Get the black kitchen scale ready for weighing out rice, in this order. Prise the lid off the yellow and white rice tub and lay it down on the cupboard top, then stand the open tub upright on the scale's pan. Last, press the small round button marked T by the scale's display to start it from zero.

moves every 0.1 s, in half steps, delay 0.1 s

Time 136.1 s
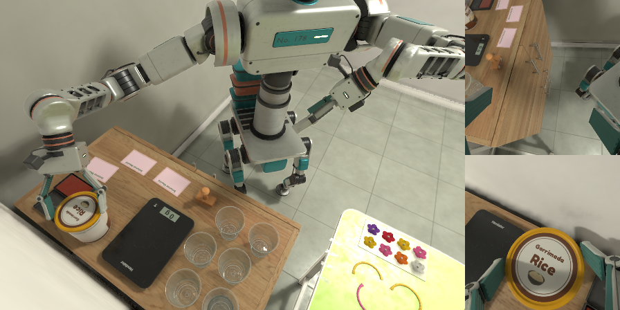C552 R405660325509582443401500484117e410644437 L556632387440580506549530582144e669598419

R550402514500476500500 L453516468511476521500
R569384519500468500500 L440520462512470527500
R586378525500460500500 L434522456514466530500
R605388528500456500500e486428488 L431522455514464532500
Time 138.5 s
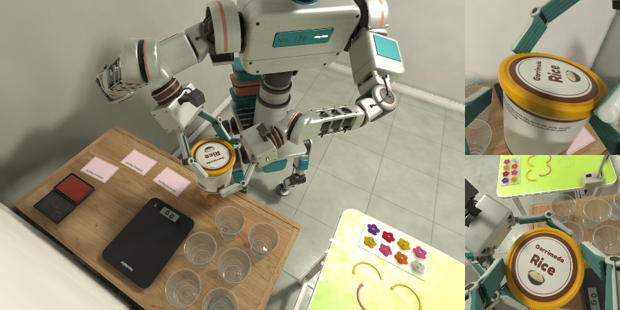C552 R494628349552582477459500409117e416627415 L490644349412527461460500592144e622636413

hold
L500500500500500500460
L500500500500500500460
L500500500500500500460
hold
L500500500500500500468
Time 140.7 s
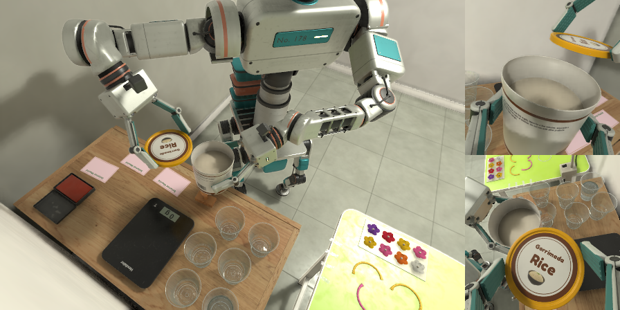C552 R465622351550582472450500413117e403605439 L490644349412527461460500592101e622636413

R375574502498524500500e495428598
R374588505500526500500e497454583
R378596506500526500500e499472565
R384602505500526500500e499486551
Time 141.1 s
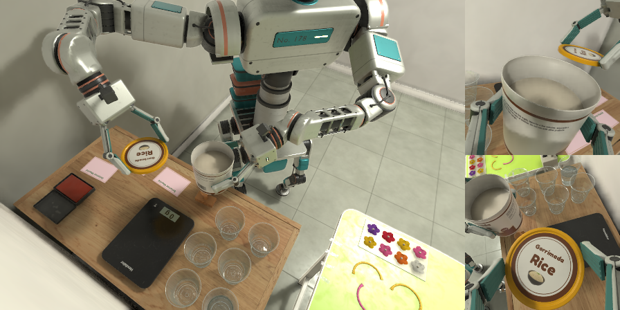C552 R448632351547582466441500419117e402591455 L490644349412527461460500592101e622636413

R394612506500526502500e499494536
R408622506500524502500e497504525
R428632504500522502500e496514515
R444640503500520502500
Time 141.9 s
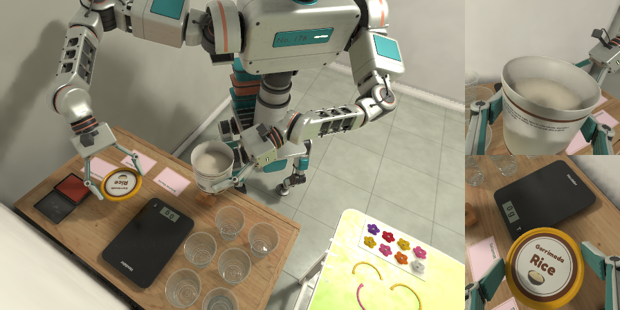C552 R424670351538582457424500435117e401593461 L490644349412527461460500592101e622636413

R494574503
R496548503
R500528500
hold
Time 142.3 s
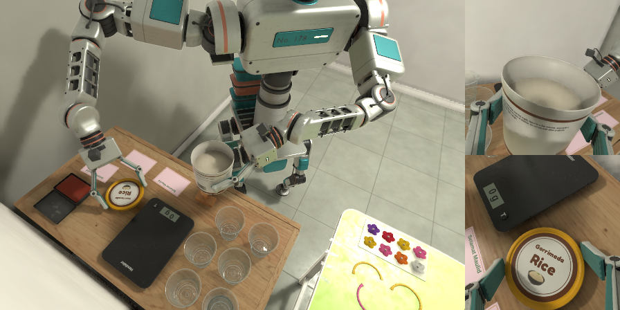C552 R423684352536582455422500437117e401596458 L490644349412527461460500592101e622636413

R500504500
hold
hold
R500500500500500500517
hold
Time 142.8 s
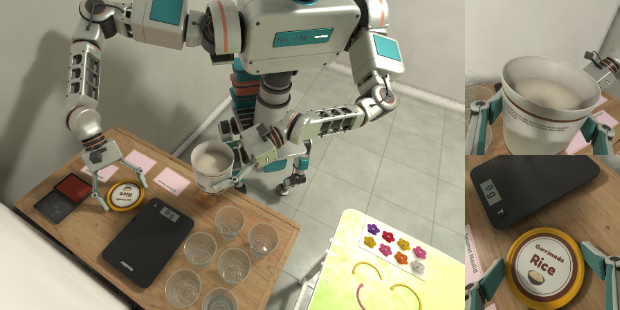C552 R423685352536582455422500437117e401596458 L490644349412527461460500592101e622636413

hold
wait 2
R500500500
R502496500
R506480499
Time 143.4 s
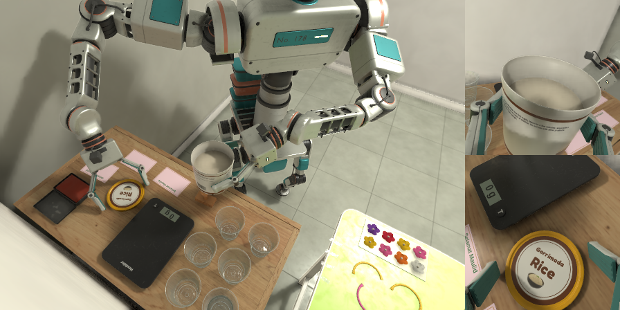C552 R423686352536582455422500437134e401596458 L490644349412527461460500592101e622636413

R512456498500498500504
R520422499500494500500
R530396500500492500506e503478522
R542378500500488500500e503478522
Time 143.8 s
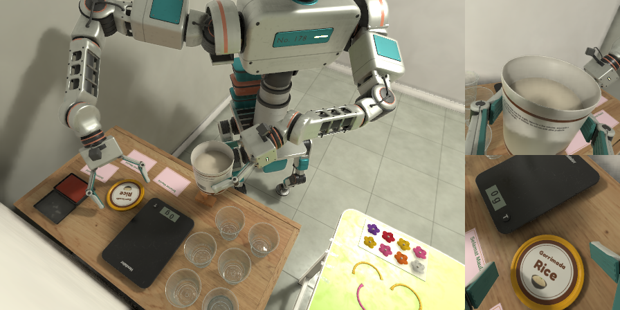C552 R424680352536582456422500437138e401595459 L490644349412527461460500592101e622636413

R552370499500486498500
R565370501500484498500
R575376502500482498503
R587384505500480500500
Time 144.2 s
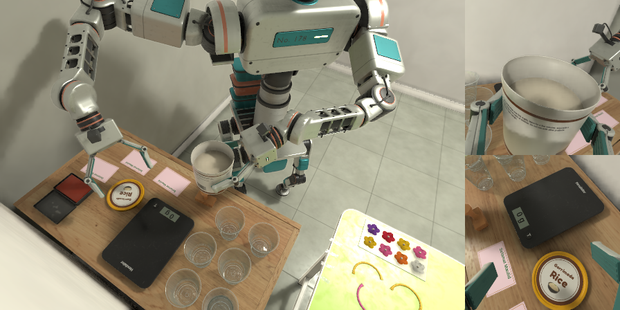C552 R431661351539582458427500432141e401591462 L490644349412527461460500592101e622636413

R600392505500476500500
R612402505500474500500e500510468
R618412507500472500500e500520454
R626422509500472498500e500532441
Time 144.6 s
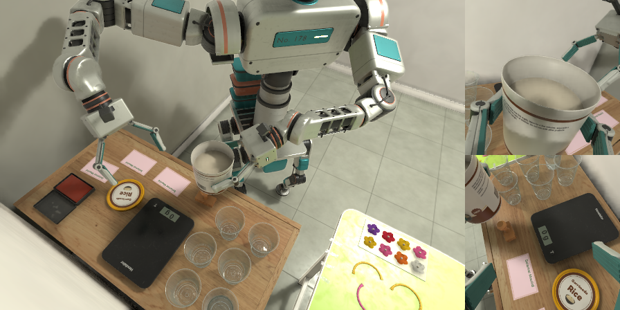C552 R446644352543582463435500424144e402589460 L490644349412527461460500592101e622636413

R628430509500470498500e502544427
R632436509500470498500e506572406
R632442505500472500500
R627458499500476498500
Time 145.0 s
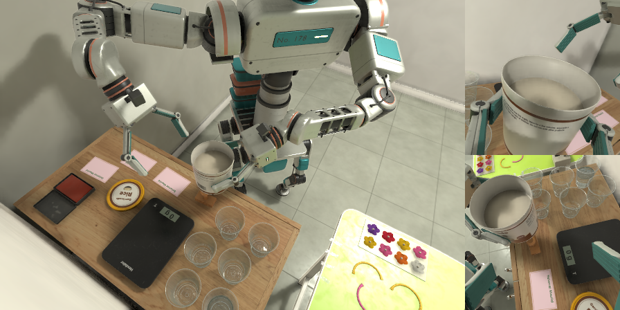C552 R465632354548582470448500415144e402596450 L490644349412527461460500592101e622636413

R618478490500482498500
R605500482500488498500
R592514478
R575522476
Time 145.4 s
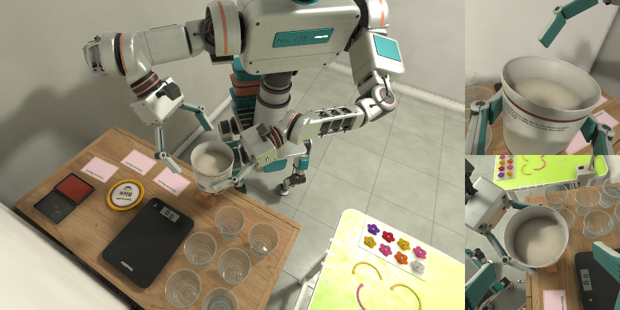C552 R484628353552582476457500409144e407616429 L490644349412527461460500592101e622636413

R556522480
R535516487
R517510494
hold
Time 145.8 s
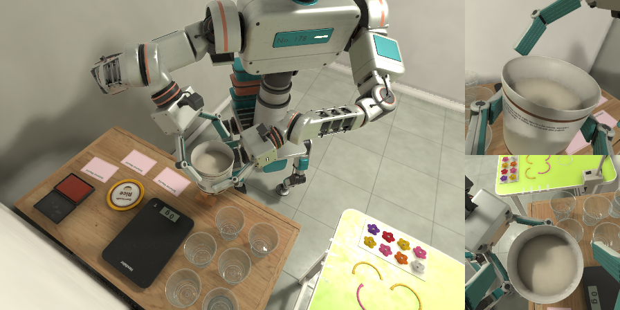C552 R494631350552582477459500409144e413623419 L490644349412527461460500592101e622636413

hold
hold
hold
R500500500500500500461
hold
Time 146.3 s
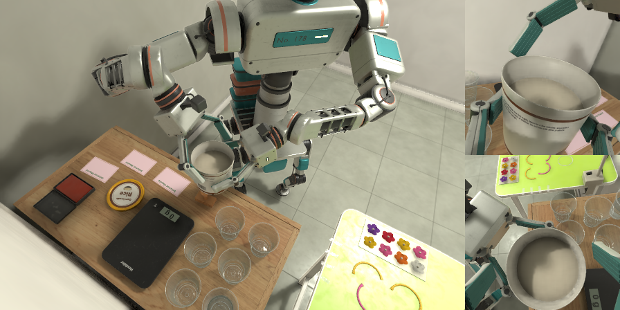C552 R495632349552582476459500409144e414623418 L490644349412527461460500592101e622636413

hold
hold
hold
hold
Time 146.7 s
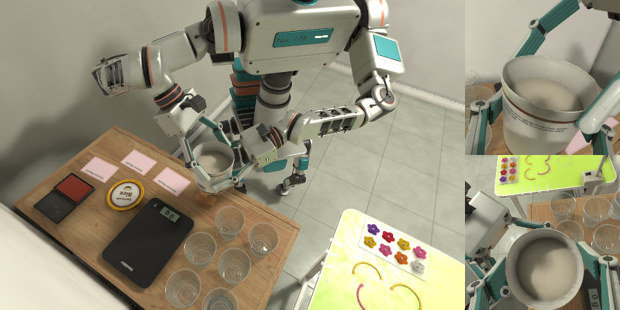C552 R494631349552582476459500409107e414623418 L490645349412527461460500591101e622636413

L500498498500500500540
L500498498500500500540
L500498498500500500540
R500500502 L500498500500500500540
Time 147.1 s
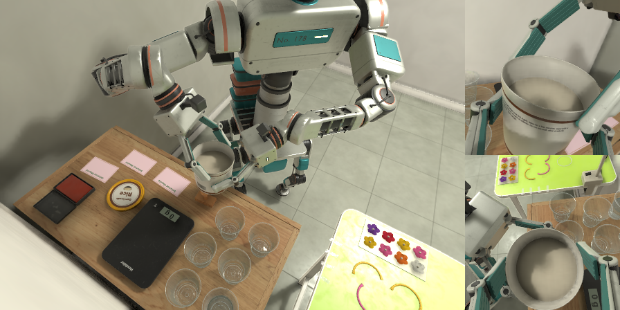C552 R494631349552582476459500409106e414623418 L490644349412527461460500591102e622636413

L500500502500500500523
R498498500500500500497
R496498497 L504500501
R482498486500504500500 L515500506
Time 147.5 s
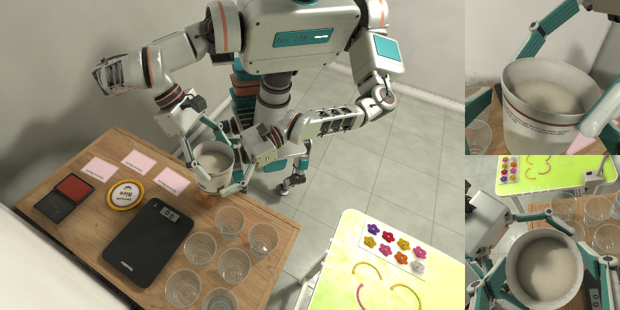C552 R494632349552582476459500409107e414623418 L490644349412527461460500591144e622636413

R460500473500508500500 L534496514
R433500452500516500500 L558494525
R408500433500524500500 L579490536
R392502419500530500500 L592488542
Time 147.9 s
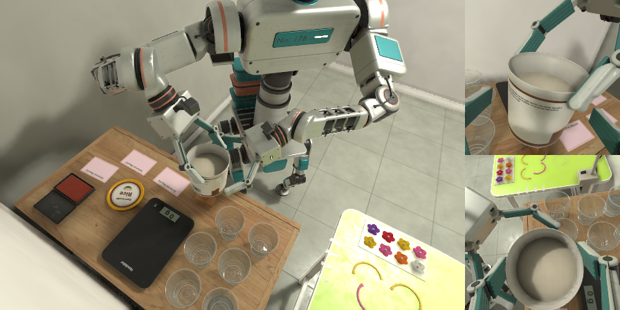C552 R490632346551582475456500410106e413622420 L494644350412527461459500591144e627637413

R383504413500536500500 L601488545
R381506407500540500500 L601488545
R380508405498544502500 L595488544
R380508403498546502500 L577490536
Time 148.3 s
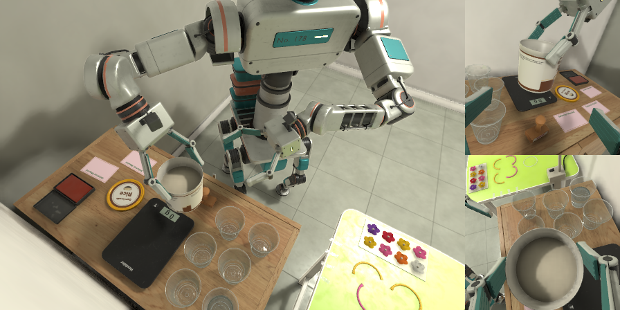C552 R473632333547582467441501419106e411621421 L509642357412527460459500591144e642640415

R384516404498548502500 L556494527
R391536412500548500500 L532496516
R407564426500548500500
R437598448500546502500
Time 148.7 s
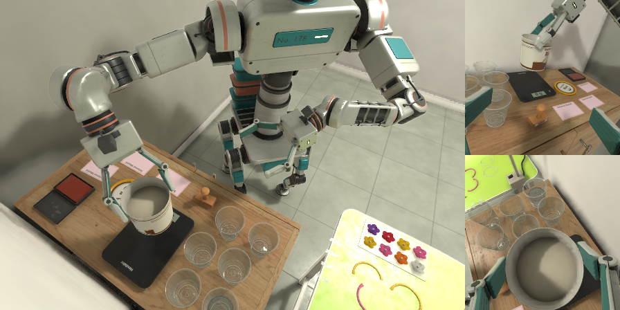C552 R455634318537582456424500435106e413621419 L519641361412527461459500591144e653642418

R462616471498542502500 L502500502
R484614488498534502500
R496596497498524500500
R500568500
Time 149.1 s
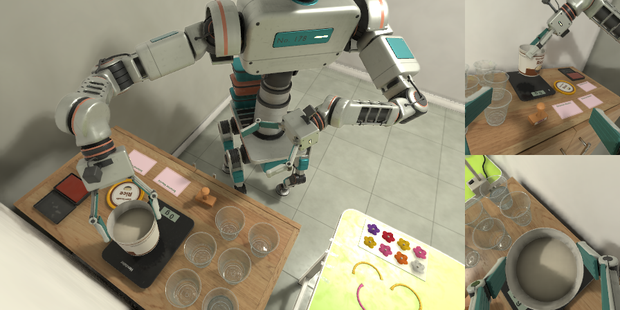C552 R447650312526582449411500454107e412625422 L520641362412527461460500591144e654642418

R500546502
R500526502
hold
hold
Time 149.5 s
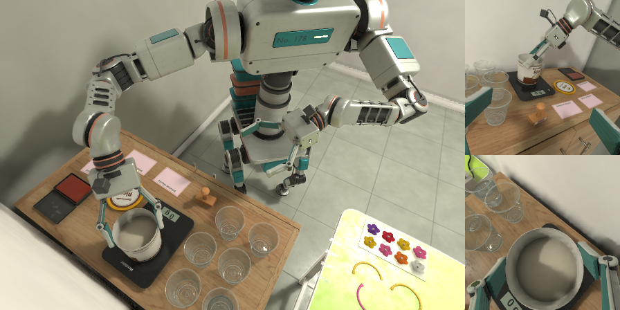C552 R447659312523582447408500460107e410627425 L520641362412527461460500591144e654642418

hold
hold
hold
R500500500500500500500
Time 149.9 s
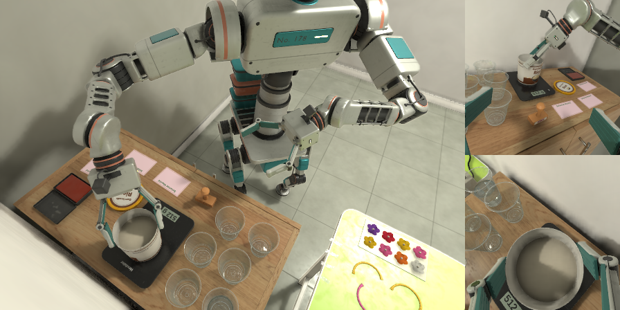C552 R446659312523581447408500460106e410627425 L520641362412527461460500591144e654642418

hold
hold
hold
hold
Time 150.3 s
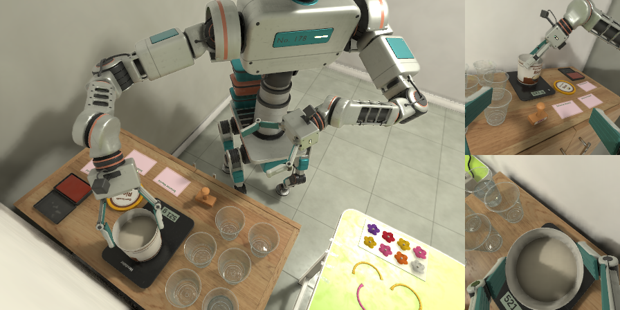C552 R446659312524581447408500460106e410627425 L520641362412527461460500591144e654642418

R500500500500500500530
hold
hold
hold
